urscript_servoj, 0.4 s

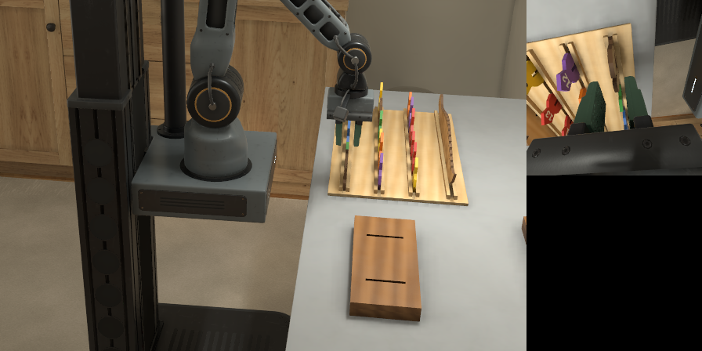R joints -2 -3 138 -1 45 94, 343 11 121, 0 -1 -100, -100 2 0, 26. Torso joints 397. Base. Camera 299 -1675 888, -7 89 -46, 100 9 2
servoj([-0.0418, -0.0542, 2.4075, -0.0097, 0.7886, 1.6351])
rq_move(183)
set_torso([0.397])
set_base([0.000, 0.000, 0.0000])

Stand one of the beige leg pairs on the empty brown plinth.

servoj([-0.0482, -0.0497, 2.4065, 0.0018, 0.7802, 1.6473])
